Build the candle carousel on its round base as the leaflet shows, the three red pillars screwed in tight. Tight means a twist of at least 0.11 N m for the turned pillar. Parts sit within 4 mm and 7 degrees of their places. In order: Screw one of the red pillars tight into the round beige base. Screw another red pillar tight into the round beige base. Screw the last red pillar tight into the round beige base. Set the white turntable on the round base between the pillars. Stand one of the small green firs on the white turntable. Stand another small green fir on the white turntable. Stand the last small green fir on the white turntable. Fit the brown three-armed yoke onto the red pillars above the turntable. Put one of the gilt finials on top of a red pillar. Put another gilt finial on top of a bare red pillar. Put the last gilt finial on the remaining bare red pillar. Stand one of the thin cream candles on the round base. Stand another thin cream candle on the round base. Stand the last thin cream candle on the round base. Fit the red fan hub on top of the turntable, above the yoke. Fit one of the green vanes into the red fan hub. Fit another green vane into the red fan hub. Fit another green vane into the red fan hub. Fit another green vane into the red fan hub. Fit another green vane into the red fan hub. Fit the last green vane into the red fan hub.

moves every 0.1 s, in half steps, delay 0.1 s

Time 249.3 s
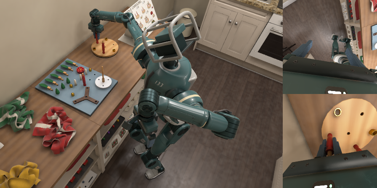C551 R431788617499600500588500453019e494717580 L517697356500600500456499590110e588666351

R500500500500592500500
R500500500500592500500e501504502
R500500500500592500500
R500500500500594500500
R500500500500586500500
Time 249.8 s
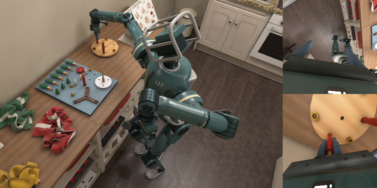C551 R430788617500600500520500402019e494717580 L517697356500600500456499590110e588666352

R500500500500552500500
R500500500500518500500
hold
hold
R500500500500460500510
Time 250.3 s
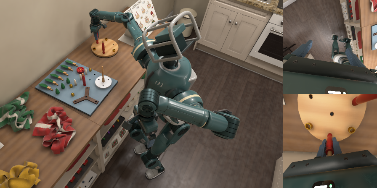C551 R430788617500600500478500402019e494717580 L517697356500600500456499590110e588666352

R500500500500422500500
R500500500500410500500
R500500500500408500500
R500500500500406500500
R500500500500408500500
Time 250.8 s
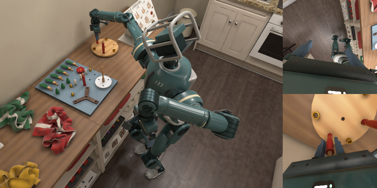C551 R430788617500600500542500409029e494717580 L517697356500600500456499590110e588666352

R500500500500408500500
R500500500500408500500e504506502
R500500500500408500500
R500500500500408500500
R501500502500408500500
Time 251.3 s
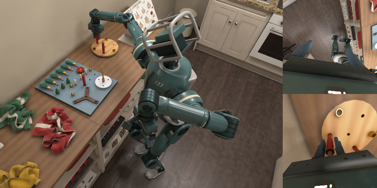C551 R430788617499600499597500475029e494717580 L517697356500600500456499590110e588666352

R500500500500414500500
R500500500500446500500
hold
R500500500500498500500
hold
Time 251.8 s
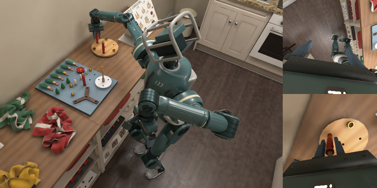C551 R431788617500600499594501533029e494717580 L517697356500600500456499590110e588666352

R500500500500506500471
R500500500500540500500
R500500500500576500500
R500500500500590500500
R500500500500592500500
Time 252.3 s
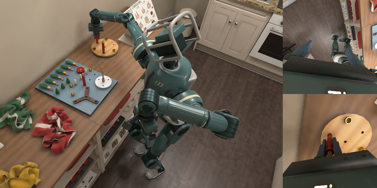C551 R431788617500600499600500504019e494717580 L517697356500600500456499590110e588666352

R500500500500592500500
R500500500500592500500
R500500500500592500500e501504502
R500500500499594498500
R500500500500594500500
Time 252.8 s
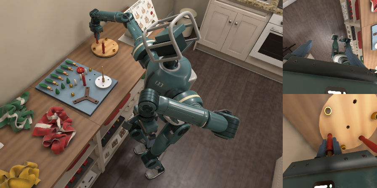C551 R431788617499600499567500425019e494717580 L517697356500600500456499590110e588666352

R500500500500592500500
R500500500499592498500
R500500500500586500500
R500500500500554500500
hold
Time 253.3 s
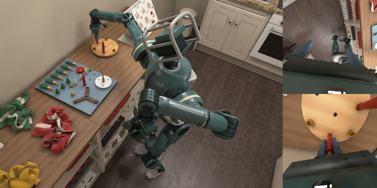C551 R431788617499600500486499401019e494716580 L517697356499600500456499590110e588666352

hold
hold
R500500500500460500510
R500500500500422500500
R500500500500408500500
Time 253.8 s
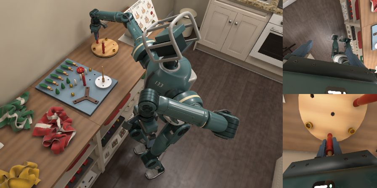C551 R431788617499600500490499401021e494716580 L517697356500600500456499590110e588666352

R500500500500408500500
R500500500500408500500
R500500500500408500500
R500500500502408499500
R500500500502408499500
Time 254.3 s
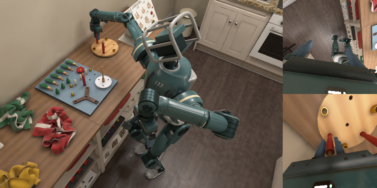C551 R431788617499600499570500429029e494716579 L517697356500600500456499590110e588666352

R500500500500408500500
R500500500500406500500
R500500500500406500500
R500500500500414500500
R500500500500448500500
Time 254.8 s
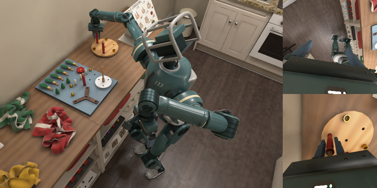C551 R431788617500600500599500510029e494716579 L517697356500600500456499590110e588666352

R500500500500482500500
hold
hold
R500500500500540500471e504506502
R500500500500580500500
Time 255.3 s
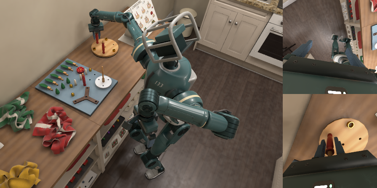C551 R431788617500600500594500533029e494716579 L517697356500600500456499590110e588666352

R500500500500592500500
R500502500500592500500
R500502500500594500500
R500502500500594500500
R500502500500592500500
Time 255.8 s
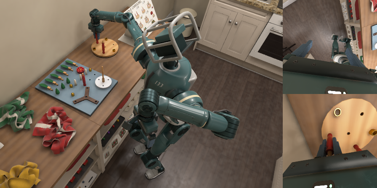C551 R431788617500600500588500452019e494717580 L517697356500600500456499590110e588666352

R500502500500592500500
R500502500500592500500
R500502500500594500500
R500502500500594500500
R500502500500586500500
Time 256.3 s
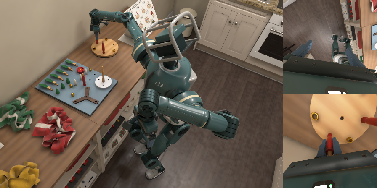C551 R431788617500600500518500402019e493716579 L517697356500600500456499590110e588666352

R500502500500552500500
R500502500500518500500
hold
hold
R500502500500460500510e504506502
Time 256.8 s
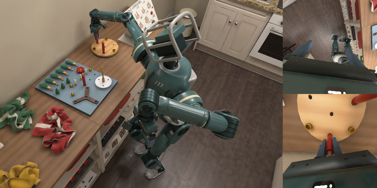C551 R431788617500600499477499403019e493716579 L517697356500600500456499590110e588666352

R500502500500420500500
R500500500500406500500
R500498500500408500500
R500498500500408500500
R500500500500408500500
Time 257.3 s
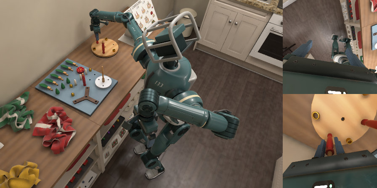C551 R431788617500600499541500409029e494716579 L517697356500600500456499590110e588666352

R500502500500408500500
R500502500501406502500
R500500500501406502500
R500498500500408500500
R498500501500408500500
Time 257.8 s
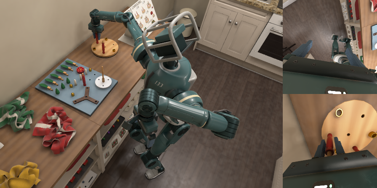C551 R431789617499600500597501474029e494716580 L517697356500600500456499590110e588666352

R500502500500414500500
R500500500500448500500
R500500500500482500500
R500500500
hold
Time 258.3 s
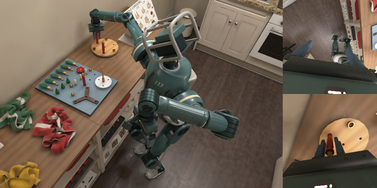C551 R431789617499600499595501533029e494716579 L517697356500600500456499590110e588666352

R500500500500508500471
R500500500500540500500e504506502
R500500500500574500500
R500500500500590500500
R500500500500592500500
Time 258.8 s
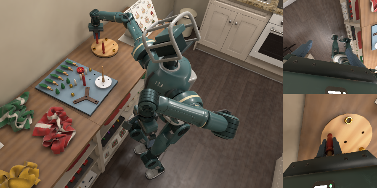C551 R431789617499600500600501504019e494717580 L517697356500600500456499590110e588666352

R500500500500594500500
R500500500500594500500
R500500500500592500500
R500500500500592500500
R500500500500592500500
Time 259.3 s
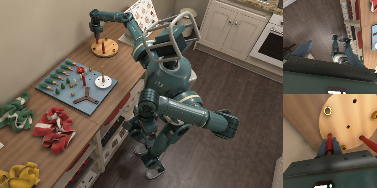C551 R431789617499600500566500425019e494716579 L517697356500600500456499590110e588666352

R500500500498592501500
R500500500498594501500
R500500500500588500500
R499500498500554500500e501504502
hold
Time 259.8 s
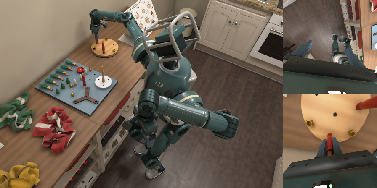C551 R431789617500600500485500401019e493716579 L517697356500600500456499590110e588666352

hold
hold
R500500500498460501510
R500500500498420501500
R500500500500408500500
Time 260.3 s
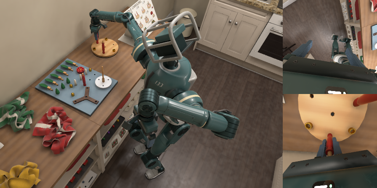C551 R431789617499600499489499401021e494716579 L517697356500600500456499590110e588666352

R500500500500408500500
R501500502500408500500
R501500502500408500500
R500500500502406499500
R500500500502406499500
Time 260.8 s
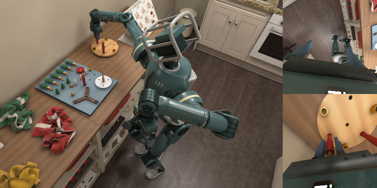C551 R431789617500600499570499428029e493716579 L517697356500600500456499590110e588666352

R500500500500408500500
R500500500500408500500
R500500500500406500500e505508504
R500500500500414500500
R500500500500448500500
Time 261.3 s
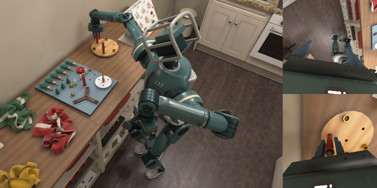C551 R431789617500600500600500510029e494717579 L517697356500600500456499590110e588666352

R501500502500482500500
hold
hold
R500500500500540500471
R500500500500578500500
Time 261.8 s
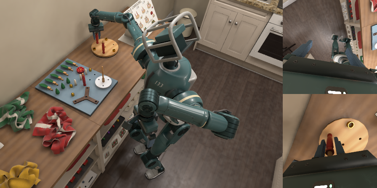C551 R431789617500600500594500533029e494717580 L517697356500600500456499590110e588666352

R500500500500592500500
R500500500500592500500
R500500500502592499500
R500500500502594499500
R500500500500594500500
